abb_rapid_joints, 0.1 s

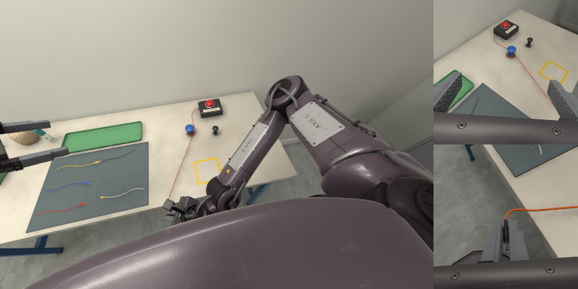R joints 78 12 -132 125 -2 -54 -86, 248 114 40, 32 61 -73, 88 -47 -1, 7. L joints 19 126 -43 122 10 44 -92, 443 308 321, 46 -73 -50, -85 -53 0, 110. Torso joints 740. Camera 121 -17 637, 51 -15 -84, -27 -96 0
T_ROB_R: MoveAbsJ [78.3,12.1,-132.2,125.2,-1.7,-53.8,-85.6], vmax, fine, tool0;
T_ROB_R: g_MoveTo 7.4;
T_ROB_L: MoveAbsJ [19.3,125.8,-43.1,121.5,9.9,43.6,-92.2], vmax, fine, tool0;
T_ROB_L: g_MoveTo 110.0;
Set_torso [740.4];

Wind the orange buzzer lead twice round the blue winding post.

T_ROB_R: MoveAbsJ [80.3,13.5,-136.2,125.2,6.8,-54.3,-87.9], vmax, fine, tool0;
T_ROB_R: g_MoveTo 0.4;
T_ROB_L: MoveAbsJ [19.3,125.8,-43.0,121.5,9.9,43.5,-92.2], vmax, fine, tool0;
